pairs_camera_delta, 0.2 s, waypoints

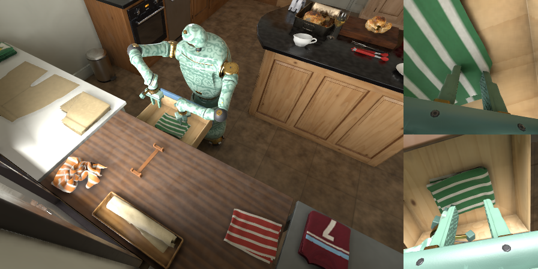R -299 -201 1398, -1 58 81, -86 -43 29, 40. L -141 -91 1631, -2 58 81, 91 -33 26, 31. Base. Camera 1920, 2 -58 -81

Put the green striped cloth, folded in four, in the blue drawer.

R: position x=+0 y=+0 z=+0 | L: position x=+0 y=+2 z=+2 grip=-5 | base forward=+0 left=+0 turn_left=+0.0
